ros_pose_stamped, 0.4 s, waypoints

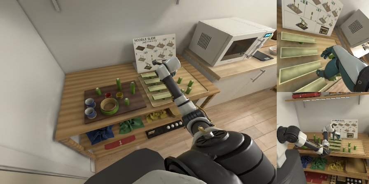R 497 -512 925, 1 1 -100, 63 -77 0, 50, tips 15 14 124, 23 80 126, 6 79 125, -10 40 66, -22 39 60. Base. Head -29 47. Camera 77 -43 1450, 57 -32 -75, -48 -88 1
pose: {position: {x: 0.4975, y: -0.5124, z: 0.9249}, orientation: {x: -0.942, y: -0.336, z: -0.005, w: 0.002}}
gripper: {position: 0.0500}
thumb: {thumb_x: 0.0152, thumb_y: 0.0143, thumb_z: 0.1244}
index: {index_x: 0.0234, index_y: 0.0796, index_z: 0.1258}
middle: {middle_x: 0.0061, middle_y: 0.0790, middle_z: 0.1251}
ring: {ring_x: -0.0099, ring_y: 0.0398, ring_z: 0.0660}
little: {little_x: -0.0215, little_y: 0.0387, little_z: 0.0599}
base: {forward: 0.0000, left: 0.0000, turn_left: 0.000}
head: {pan: -0.499, tilt: 0.819}

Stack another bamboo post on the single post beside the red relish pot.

pose: {position: {x: 0.4511, y: -0.6602, z: 0.9062}, orientation: {x: -0.940, y: -0.340, z: -0.002, w: 0.000}}
gripper: {position: 0.0504}
thumb: {thumb_x: 0.0153, thumb_y: 0.0144, thumb_z: 0.1244}
index: {index_x: 0.0234, index_y: 0.0795, index_z: 0.1258}
middle: {middle_x: 0.0060, middle_y: 0.0797, middle_z: 0.1250}
ring: {ring_x: -0.0099, ring_y: 0.0397, ring_z: 0.0659}
little: {little_x: -0.0211, little_y: 0.0392, little_z: 0.0596}
base: {forward: 0.0000, left: -0.0001, turn_left: 0.000}
